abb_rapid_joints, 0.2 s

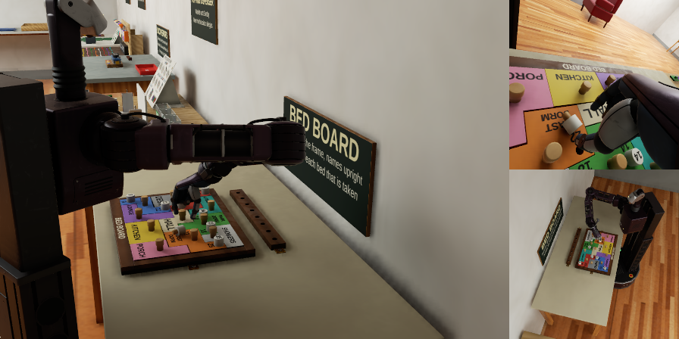R joints 90 45 -111 122 115 -43 -43, 315 -31 83, -18 1 -98, -26 96 6, 23, tips 12 14 104, 13 64 105, 5 36 62, -8 34 56, -18 33 50. Torso joints 633. Base. Camera -529 -1068 641, 69 65 -32, 68 -73 0
MoveAbsJ [90.2,44.5,-111.0,121.9,114.9,-43.5,-43.0], vmax, fine, tool0;
g_MoveTo 23.4;
Set_thumb [12.4,14.2,104.5];
Set_index [13.0,64.2,105.3];
Set_middle [5.0,36.3,62.4];
Set_ring [-8.2,33.5,55.6];
Set_little [-17.8,32.7,50.1];
Set_torso [633.1];
Set_base [0.0,0.0,0.0];

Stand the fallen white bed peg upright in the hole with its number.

MoveAbsJ [89.0,43.7,-110.7,119.4,118.8,-44.8,-39.7], vmax, fine, tool0;
g_MoveTo 23.7;
Set_thumb [12.5,14.7,104.7];
Set_middle [5.0,36.3,62.7];
Set_ring [-8.2,33.6,55.9];
Set_little [-17.7,32.7,50.2];
Set_base [0.1,0.2,0.0];
